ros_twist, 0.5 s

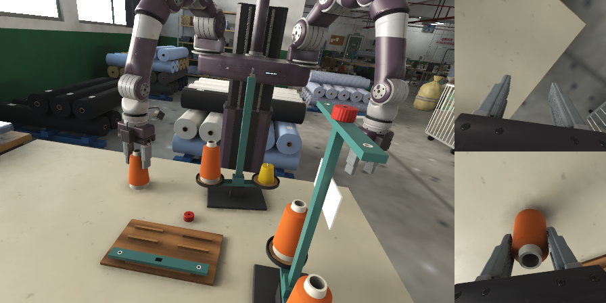R 478 -300 85, 0 0 -100, 26 97 0, 51. L 435 355 150, 0 -1 -100, -40 92 -1, 60. Base. Camera 1124 21 460, -91 -7 -42, -13 99 10

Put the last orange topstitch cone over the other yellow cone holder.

right_twist: {linear: {x: -0.002, y: 0.003, z: 0.046}, angular: {x: 0.00, y: 0.00, z: 0.00}}
right_gripper: {position: 0.041}
left_twist: {linear: {x: 0.000, y: 0.000, z: 0.000}, angular: {x: 0.00, y: 0.00, z: 0.00}}
left_gripper: {position: 0.060}
cmd_vel: {linear: {x: 0.000, y: 0.000}, angular: {z: 0.000}}
